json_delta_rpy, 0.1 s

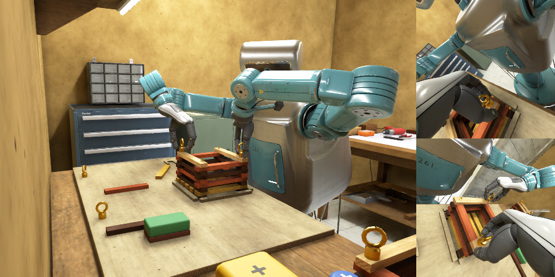R 509 8 143, 0 0 -100, -50 86 0, 32, tips 15 24 124, 21 71 125, 4 71 125. L 370 151 142, 0 1 -100, 40 92 1, 31, tips 15 -24 125, 21 -70 126, 4 -70 125. Base. Camera 877 891 338, -46 -87 -18, -89 46 1

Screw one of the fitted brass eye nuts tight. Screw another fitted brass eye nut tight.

{"right": {"position": {"x": -0.1, "y": 0.4, "z": 0.7}, "rotation": {"roll": 0.2, "pitch": 0.2, "yaw": 4.9}, "grip": 0.12, "thumb": {"thumb_x": 0.1, "thumb_y": 2.9, "thumb_z": 0.0}, "index": {"index_x": 0.0, "index_y": -2.5, "index_z": 0.0}, "middle": {"middle_x": 0.0, "middle_y": -3.1, "middle_z": 0.8}}, "left": {"position": {"x": -0.6, "y": -1.4, "z": 0.1}, "rotation": {"roll": -0.4, "pitch": -0.1, "yaw": 4.7}, "grip": 0.08, "index": {"index_x": 0.0, "index_y": 3.1, "index_z": 0.0}, "middle": {"middle_x": 0.0, "middle_y": 2.9, "middle_z": 0.0}}}
